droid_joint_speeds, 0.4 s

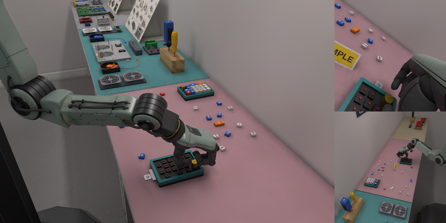R joints 11 12 89 24 -68 -38, 647 -14 31, 5 3 -100, 91 42 6, 20, tips 22 29 129, 22 84 131, 8 52 89, -13 48 80. Torso joints 764. Base. Camera 647 -620 603, -12 83 -54, 99 14 0

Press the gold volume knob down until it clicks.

[0.02, -0.03, 0.10, 0.07, 0.01, -0.01, 0.71, -0.005, -0.013, 0.010, -0.003, 0.012, 0.011, 0.000, 0.000, 0.000, 0.000, 0.000, 0.000, 0.000, 0.000, 0.000, 0.000]
